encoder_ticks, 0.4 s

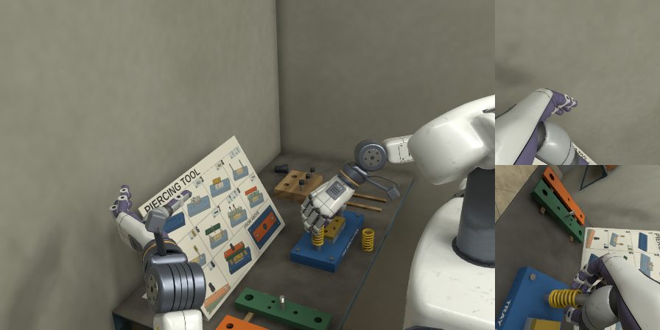R joints 54 100 -61 126 108 -41 -62, 428 -357 920, 39 -13 -91, 31 95 0, 24, tips 15 27 124, 21 66 125, 4 67 125, -12 60 121, -28 62 110. L joints 46 26 -24 120 36 -49 113, 586 46 1196, 28 -95 13, -96 -28 2, 96, tips 15 12 123, 21 -106 124, 4 -106 125, -13 -107 122, -28 -104 102. Torso joints 617. Base. Camera 43 628 1632, 46 -77 -45, -87 -48 -6
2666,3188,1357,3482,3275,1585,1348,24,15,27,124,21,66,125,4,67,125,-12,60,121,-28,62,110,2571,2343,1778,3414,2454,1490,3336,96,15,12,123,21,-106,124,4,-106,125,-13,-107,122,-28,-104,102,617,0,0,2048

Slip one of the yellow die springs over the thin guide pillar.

2646,3182,1333,3480,3256,1621,1339,9,15,35,123,21,61,124,4,63,124,-12,60,121,-28,62,110,2571,2343,1778,3414,2454,1490,3336,96,15,12,123,21,-106,124,4,-106,125,-13,-107,122,-28,-104,102,617,0,0,2048
